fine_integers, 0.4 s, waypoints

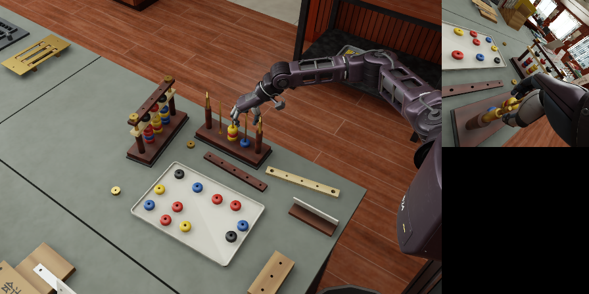R 532 -371 137, 0 0 -100, 97 25 0, 39, tips 12 14 105, 20 65 106, 5 65 106, -9 34 55, -19 34 49. Base. Camera 366 533 1061, 18 -64 -75, -97 -26 -1
53238,-37077,13696,-19243,-24782,30,3867,1225,1358,10462,2012,6480,10575,489,6490,10595,-873,3415,5492,-1870,3379,4892,0,0,0

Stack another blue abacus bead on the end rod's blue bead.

53993,-35412,18843,-19233,-24786,45,3882,1238,1282,10470,1970,6462,10567,486,6502,10594,-876,3426,5436,-1816,3375,4873,0,1,0
